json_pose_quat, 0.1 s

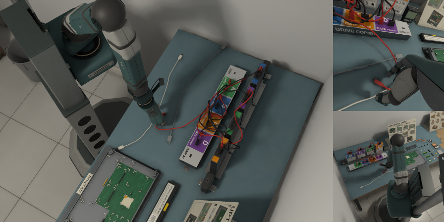R 162 -316 25, 25 32 -92, -22 -90 -37, 31, tips 15 14 125, 15 78 125, 7 43 74. Base. Camera -121 -951 1431, 20 40 -89, 82 -57 -7
{"arm": {"position": [0.162, -0.316, 0.025], "rotation": [0.177, -0.970, 0.131, -0.102], "gripper": 0.031, "thumb": [0.015, 0.014, 0.125], "index": [0.015, 0.078, 0.125], "middle": [0.007, 0.043, 0.074]}, "base": [0.000, 0.000, 0.000]}

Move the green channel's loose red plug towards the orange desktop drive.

{"arm": {"position": [0.164, -0.316, 0.018], "rotation": [0.185, -0.968, 0.133, -0.101], "gripper": 0.047, "thumb": [0.015, 0.015, 0.124], "index": [0.012, 0.109, 0.120], "middle": [0.007, 0.044, 0.073]}}
